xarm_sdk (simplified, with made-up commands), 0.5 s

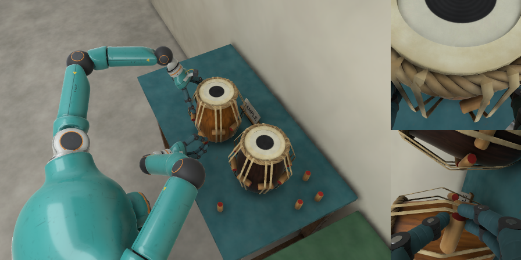R 487 166 921, 98 2 -22, -20 -29 -94, 12, tips 0 -16 146, 12 10 145, -12 17 147. L 569 348 967, 37 -41 -84, -75 -67 0, 126, tips 0 75 146, 12 -74 147, -12 -74 147. Base. Camera 204 -412 1919, 23 53 -81, 87 -49 -7
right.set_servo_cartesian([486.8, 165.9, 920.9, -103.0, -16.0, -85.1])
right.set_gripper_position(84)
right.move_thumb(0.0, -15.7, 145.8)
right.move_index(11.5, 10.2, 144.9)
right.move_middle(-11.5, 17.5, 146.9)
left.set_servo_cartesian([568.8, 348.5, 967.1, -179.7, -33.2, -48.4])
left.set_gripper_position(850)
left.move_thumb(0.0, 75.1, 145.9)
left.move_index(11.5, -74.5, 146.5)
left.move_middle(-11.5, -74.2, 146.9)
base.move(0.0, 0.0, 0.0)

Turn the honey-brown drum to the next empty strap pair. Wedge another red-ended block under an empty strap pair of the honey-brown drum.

right.set_servo_cartesian([489.9, 167.5, 923.3, -101.5, -17.0, -84.9])
right.set_gripper_position(0)
right.move_thumb(0.0, -10.7, 143.7)
right.move_index(11.5, 10.6, 145.7)
right.move_middle(-11.5, 9.4, 143.8)
left.set_servo_cartesian([568.8, 348.3, 967.1, -179.8, -33.2, -48.3])
left.move_thumb(0.0, 74.2, 145.8)
left.move_index(11.5, -74.7, 146.4)
left.move_middle(-11.5, -74.9, 146.1)
base.move(0.1, 0.0, 0.0)
